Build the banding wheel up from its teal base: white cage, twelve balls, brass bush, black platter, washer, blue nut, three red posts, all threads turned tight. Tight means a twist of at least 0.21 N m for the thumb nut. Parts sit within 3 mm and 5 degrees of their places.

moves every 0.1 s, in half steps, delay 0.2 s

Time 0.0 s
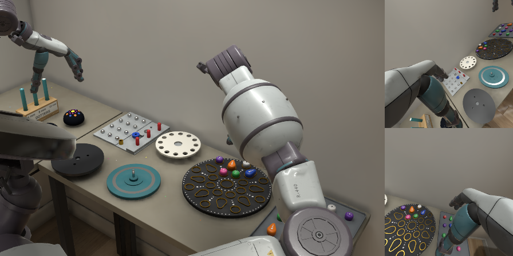C533 R543673513500600500580500560119t521486652i530630654m506630655e555656392 L400669567500600500420500440119t521514652i530370654m506370654e297689534

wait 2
Le494490496
Le488486492
Le484484489
hold
Le487484490
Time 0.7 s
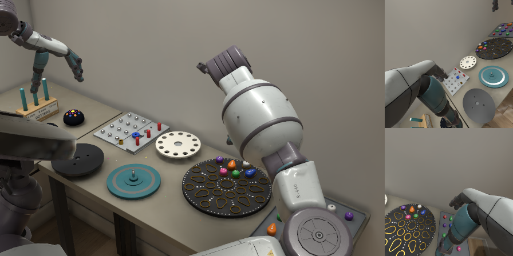C533 R543673513500600500580500560119t521486652i530630654m506630655e555656392 L400669567499600500420499440119t521514652i530370654m506370654e296688533

hold
Le487482490
hold
Le487484490
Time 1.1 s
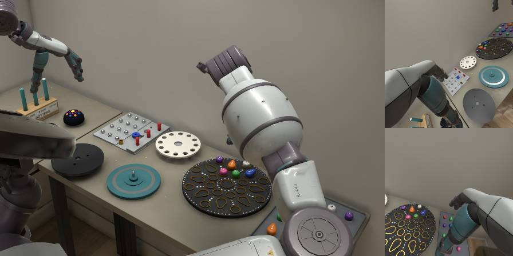C533 R543673513500600500580500560119t521486652i530630654m506630655e555656392 L400669567499600500420499440119t521514652i530370654m506370654e293684531

Le490482491
Le490482491
Le490486491
Le486482488
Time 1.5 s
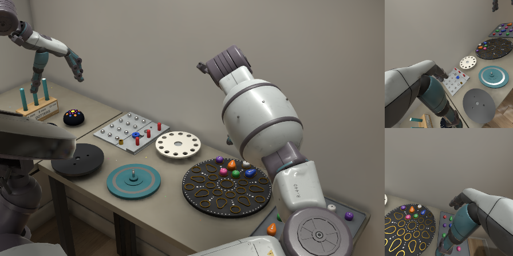C533 R543673513500600500580500560119t521486652i530630654m506630655e555656392 L400669567499600500420499440119t521514652i530370654m506370654e291681529

L500502500
Re500498500 L502502499e489482490
Re500498500 Le488480488
Le488482488
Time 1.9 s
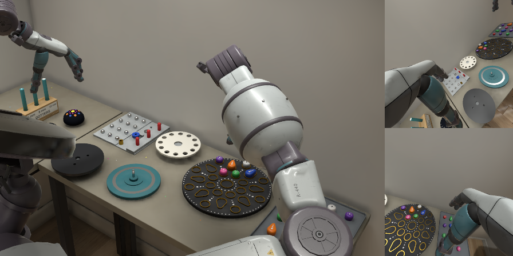C533 R543673513500600501580500560119t521486652i530630654m506630655e555656392 L400669567499600500420499440119t521514652i530370654m506370654e289677527

Le488482488
Le488480488
Le492484491
hold
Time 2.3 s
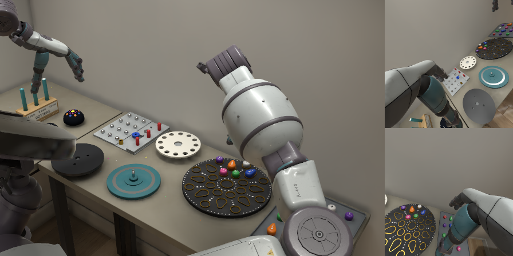C533 R543673513500600500580500560119t521486652i530630654m506630655e555656392 L400669567499600500420499440119t521514652i530370654m506370654e286673525

hold
hold
hold
hold
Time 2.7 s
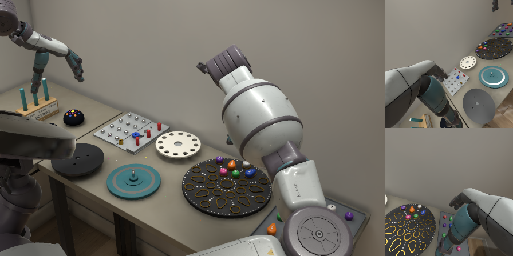C533 R543673513500600500580500560119t521486652i530630654m506630655e555655392 L400669567499600500420500440119t521514652i530370654m506370654e285671524

Re499484494
Re498462486 Le497498497
Re497450482 Le497498497
Re493442479
Re491442480
